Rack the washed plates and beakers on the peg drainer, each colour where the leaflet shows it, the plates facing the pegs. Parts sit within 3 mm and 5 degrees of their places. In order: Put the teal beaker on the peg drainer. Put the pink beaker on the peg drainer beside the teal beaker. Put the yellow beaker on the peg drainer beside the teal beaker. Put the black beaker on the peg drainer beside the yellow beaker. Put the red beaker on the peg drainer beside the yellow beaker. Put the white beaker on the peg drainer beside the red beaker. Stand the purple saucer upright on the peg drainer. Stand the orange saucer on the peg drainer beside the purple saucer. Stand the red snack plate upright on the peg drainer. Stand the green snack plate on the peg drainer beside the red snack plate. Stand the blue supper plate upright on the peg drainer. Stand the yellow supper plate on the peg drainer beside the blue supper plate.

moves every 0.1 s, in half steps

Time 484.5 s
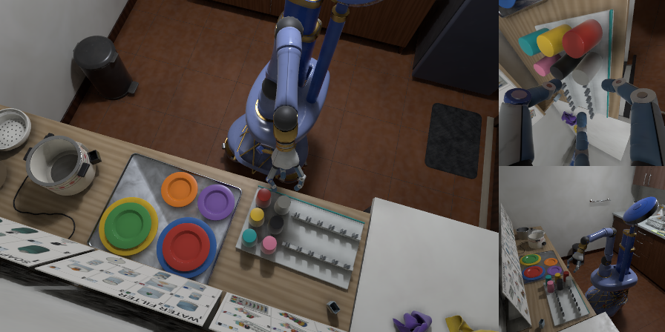C570 R535778336505583445585525547069t500457647i537521646m463521647e538728451

R499498506
hold
hold
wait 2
R496500500500504498500t500506500i496498501m505497500
R488500501499510494500t500511500i491495501m510494500
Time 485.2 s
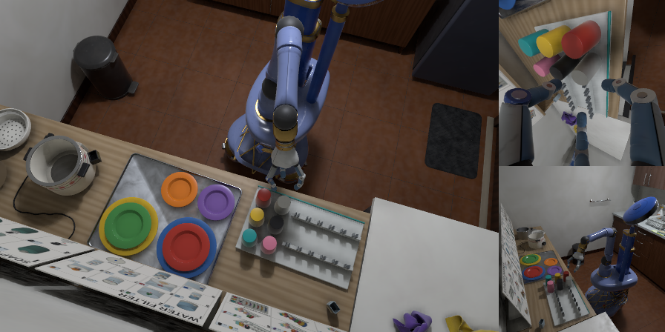C570 R534778336505583445585525546069t500457647i537521646m463521647e538728452

R480502504499518488500t500512500i490494500m511494500
R473504507498526482500t500512500i489494500m511494500
R469506508498530480500t500503499i495497499m504498499
R467508508497530478500t500514495i482489492m518490492
R465510508497532478500t500504500i497498500m503498500
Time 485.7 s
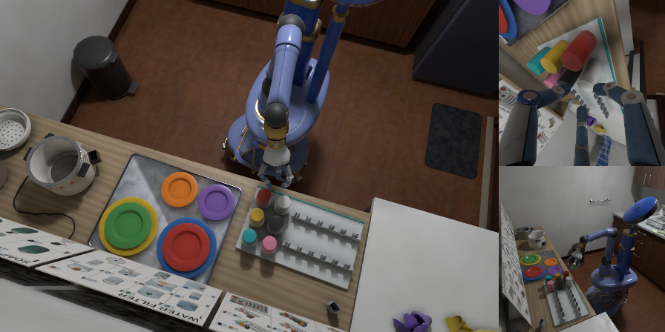C570 R527779338506581442596511525035t500474645i522513645m478512645e539728454

R467510508497532478500t500505499i493496498m507496498
R467510506497532478500t500515494i482490491m518490491
R467510506497532478500t500501500i498499500m502499500
R467510508498532480500t500495503i507504504m492504504e510500503
R467510508498530480500m486508507e512500501
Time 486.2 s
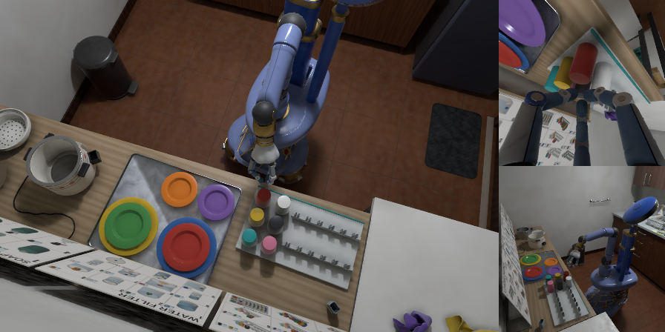C570 R519782340505579439600493498009t500484643i510505641m491505641e541728456

R467510508497530478500
R469512508497532478500
R469512508498532480500
R467510506498532480500
R467510506497532478500
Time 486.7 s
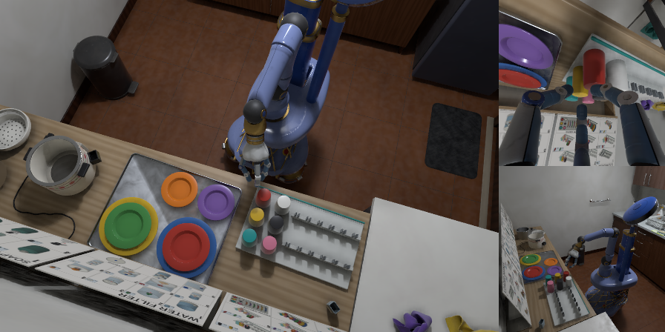C570 R509785342501577436590471467031t500476647i521512647m479512647e542728456

R467512508497532478500
R469512508497532478500
R467510508497532478500
R467512506497530478500
R468512506498530480500
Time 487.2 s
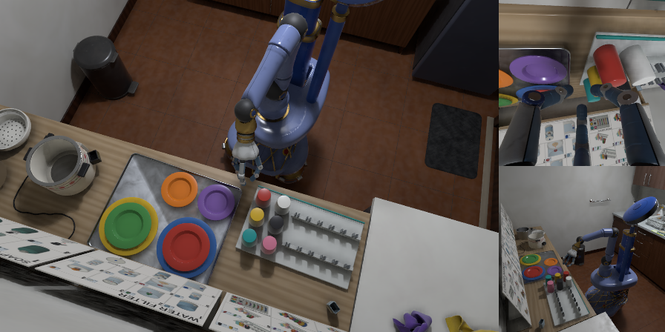C570 R500788344498575434569453445032t500476647i521512647m479512647e541728455

R468512506498532480500
R469512508497532478500
R469512508497532478500
R467512508498532480500
R467512508498532480500
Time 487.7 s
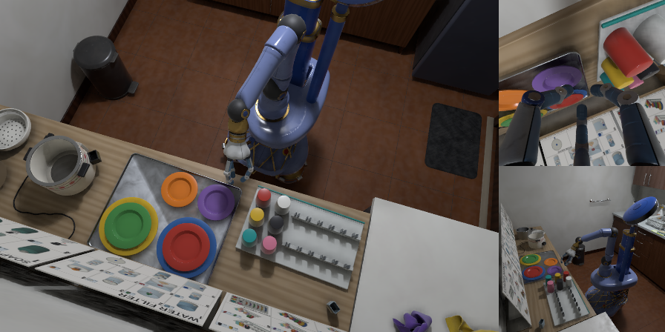C570 R491792346493574433540440430032t500476647i521512647m479512647e540728454

R468512506497532478500
R468512506497532478500
R468512506497530478500
R469514508497530478500
R469514508498530480500
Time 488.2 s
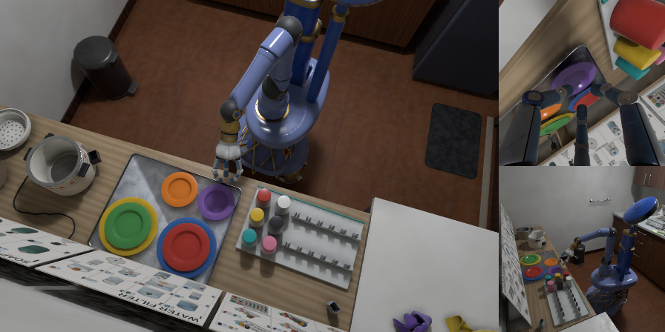C570 R482795347489574434505434425032t500476647i521512647m479512647e537728452

R472512505498528484500
R478510505498522486500
R488506503499514490500
R494504501
hold
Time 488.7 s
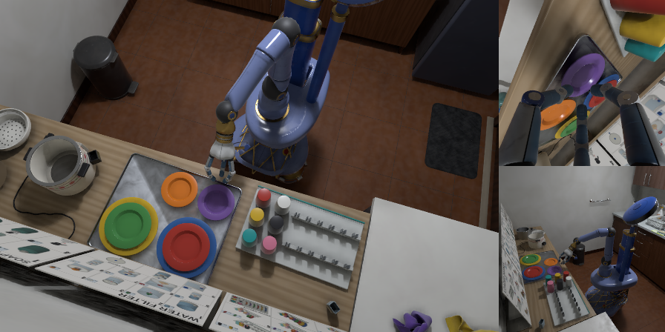C570 R478798348486574435485433427032t500476647i521512647m479512647e535728451

hold
R500498502500500500500
hold
hold
hold
R496508482504500500500
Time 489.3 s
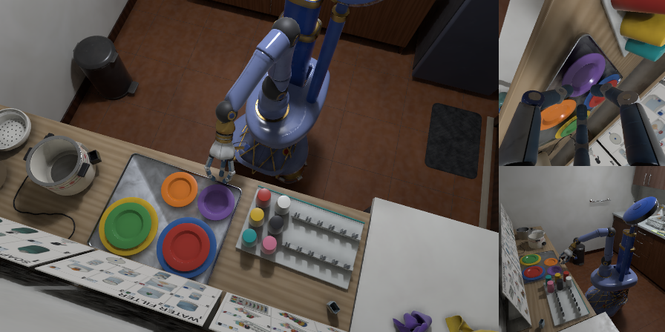C570 R477798349486575435485433427032t500476647i521512647m479512647e535728451

R491518463508500499500
R487526443510500497500
R486530435510502497500
R487536443510502499500
R491536459508500499500
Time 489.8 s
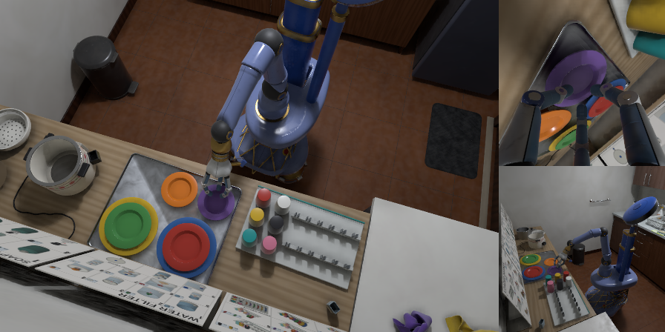C570 R474805335488580442483440422032t500476647i521512647m479512647e520730440

R495530478
R500524496
R506514519
R513504537
R518500546
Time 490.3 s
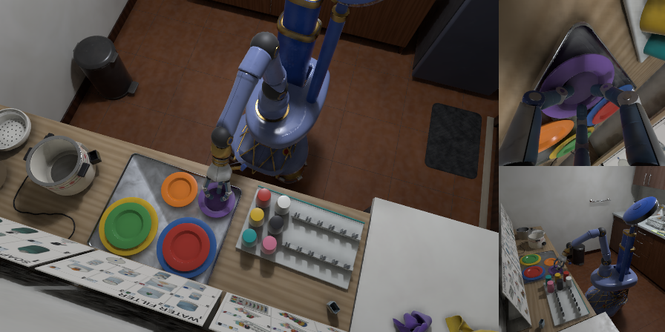C570 R475810336488581443483441421031t500478646i521512647m479512647e519730439

R515498542t500498501
R510484529496500500500t500497501
R505472524490500501500
R512478549480498504500t500499500
R520496580470498506500
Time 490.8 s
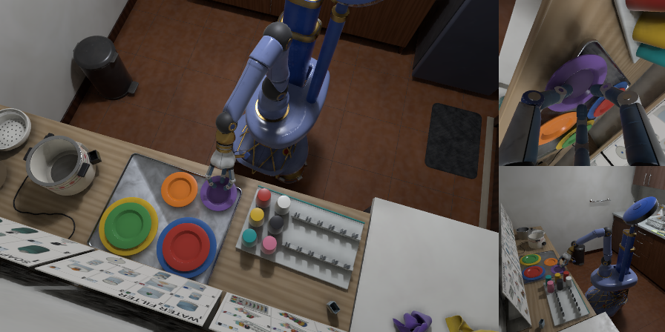C570 R478806347487576437485435425032t500475647i521512647m479512647e531728448

R517522572467500506500
R507544543470500506500
R498538514482502504500
R495514495
R492502471
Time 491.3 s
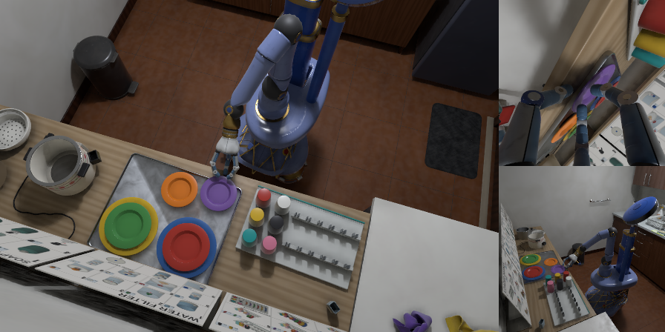C570 R480813356483561423487421440032t500476647i521512647m479512647e537728454

R490500451502498500500t500503500i498499500m502499500
R493500459512498497500t500506500i495498500m505497500
R500500480524498495500
R499498494530500494500t500501500i495497500m505497500
R497498494530502494500i495497500m505497500
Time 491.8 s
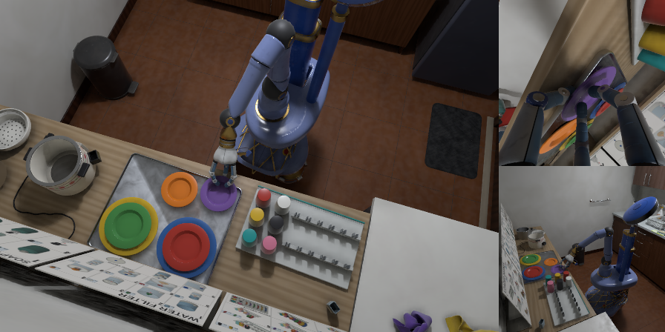C570 R479813349487572432486431429022t500480647i516510647m484509647e530728448

R496498499520502498500m505497500
Ri495497500m505497500
Ri495497500m505497500
Ri495497500m505497500
Ri495496499m505497499
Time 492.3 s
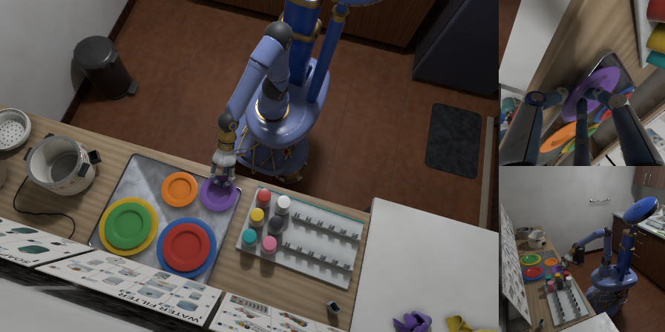C570 R479813349487578438484437424014t500479647i511507647m490506647e529728447

Ri494496499m506497499
Rt500502499i496497499m503498499
Rt500513494i486491490m514492490
R500498500t500526486i472483475m528484475
R500492500t500533478i464478460m536479460
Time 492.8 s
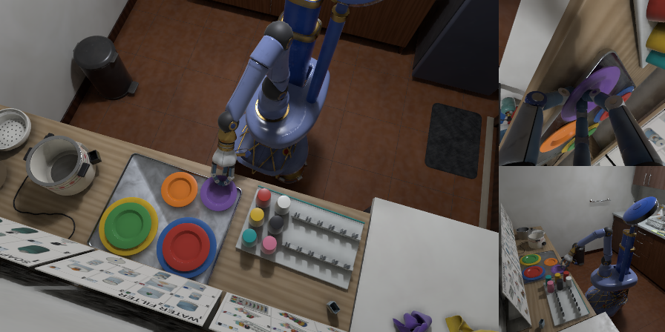C570 R478812349487577438484437424003t500483645i505504646m495503646e529728447

R500486502502500498500t500529481i465479462m535479462
R502470502503502496500t500525484
R504452500503506492500
R516432498502510486500m534481464
R528418495503516477500
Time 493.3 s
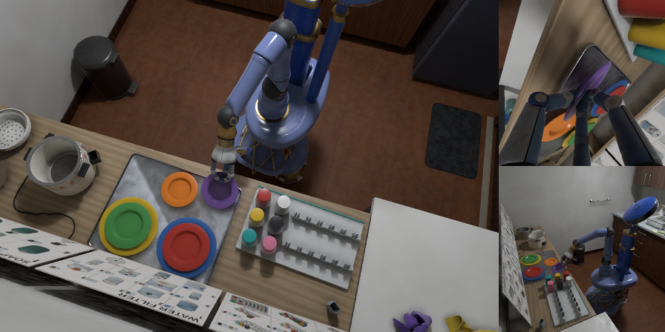C570 R480802348489578439477438425000t500489642i505502645m496502645e533728450

R545410490502520471500
R559410487502522469500
R571412485502522469500
R577416484502524468500e522502501
R580420482500524468500
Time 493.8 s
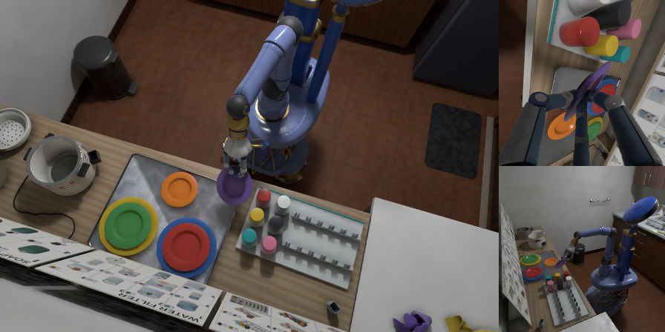C570 R496779345498582442447450431000t500489642i505503645m496502645e539728452

R582424480500522468500
R584426477500522468500
R584426475502522468500
R586430475502522468500
R587436473500524468500
